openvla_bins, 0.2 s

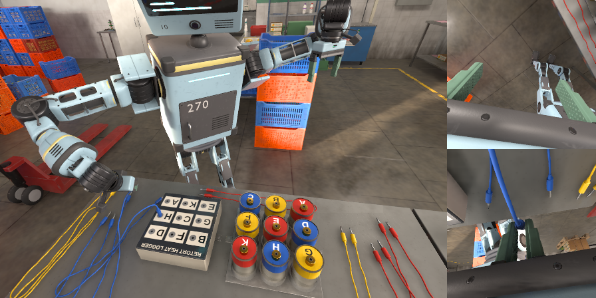R -350 148 833, 8 32 94, -100 -1 9, 12. L 375 -277 826, 4 82 58, -89 29 -35, 110. Base. Camera 710, -4 -81 -58

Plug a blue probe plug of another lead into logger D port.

143 119 96 86 136 140 1 128 128 128 128 128 128 255 128 128 128
